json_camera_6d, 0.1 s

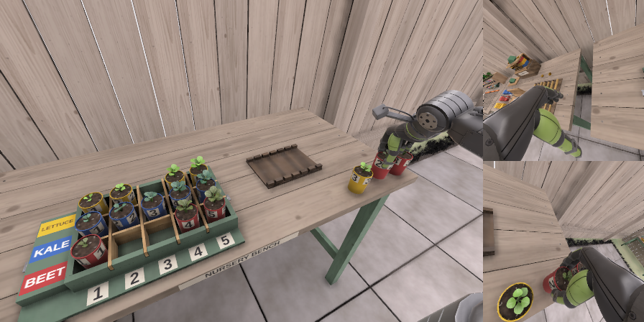R 417 -8 626, -2 79 62, 34 -58 74, 45, tips 17 17 124, 21 76 126, 4 77 126, -10 40 66, -22 39 60. L -556 181 166, 0 79 62, 86 31 -40, 96, tips 15 12 123, 21 -106 124, 4 -106 125, -13 -107 122, -28 -104 102. Base. Head -25 38. Camera 1283, 0 -79 -61
{"right": {"position": [0.417, -0.008, 0.626], "rotation": [-0.940, -0.222, 0.258, 0.340, -0.577, 0.742], "gripper": 0.045, "thumb": [0.017, 0.017, 0.124], "index": [0.021, 0.076, 0.126], "middle": [0.004, 0.077, 0.126], "ring": [-0.010, 0.040, 0.066], "little": [-0.022, 0.039, 0.060]}, "left": {"position": [-0.556, 0.181, 0.166], "rotation": [0.502, -0.536, 0.679, 0.865, 0.309, -0.395], "gripper": 0.096, "thumb": [0.015, 0.012, 0.123], "index": [0.021, -0.106, 0.124], "middle": [0.004, -0.106, 0.125], "ring": [-0.013, -0.107, 0.122], "little": [-0.028, -0.104, 0.102]}, "base": [0.000, 0.000, 0.000], "head": [-0.432, 0.659]}

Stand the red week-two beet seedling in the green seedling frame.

{"right": {"position": [0.415, -0.047, 0.596], "rotation": [-0.949, -0.205, 0.240, 0.316, -0.584, 0.748], "gripper": 0.030, "thumb": [0.017, 0.020, 0.125], "index": [0.021, 0.075, 0.126], "middle": [0.004, 0.075, 0.126], "ring": [-0.010, 0.040, 0.067], "little": [-0.020, 0.039, 0.060]}, "left": {"position": [-0.556, 0.181, 0.166], "rotation": [0.501, -0.538, 0.679, 0.866, 0.307, -0.395], "gripper": 0.096, "thumb": [0.015, 0.012, 0.123], "index": [0.021, -0.106, 0.124], "middle": [0.004, -0.106, 0.125], "ring": [-0.013, -0.107, 0.122], "little": [-0.028, -0.104, 0.102]}, "base": [0.000, 0.000, 0.000], "head": [-0.432, 0.659]}
